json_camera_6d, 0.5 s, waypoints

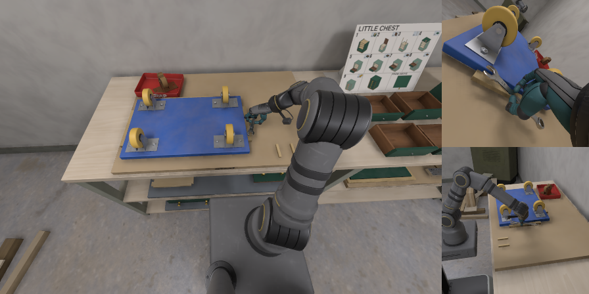R 137 -104 705, -11 51 85, -96 -28 4, 2, tips 15 29 90, 16 51 92, 6 37 53. Base. Camera 593, 0 -54 -84
{"arm": {"position": [0.137, -0.104, 0.705], "rotation": [-0.256, 0.816, -0.518, -0.960, -0.278, 0.037], "gripper": 0.002, "thumb": [0.015, 0.029, 0.090], "index": [0.016, 0.051, 0.092], "middle": [0.006, 0.037, 0.053]}, "base": [0.000, 0.000, 0.000]}

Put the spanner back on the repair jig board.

{"arm": {"position": [0.249, -0.118, 0.715], "rotation": [-0.257, 0.817, -0.517, -0.960, -0.278, 0.038], "gripper": 0.000, "thumb": [0.015, 0.032, 0.089], "index": [0.016, 0.048, 0.090], "middle": [0.006, 0.037, 0.053]}, "base": [0.000, 0.000, 0.000]}
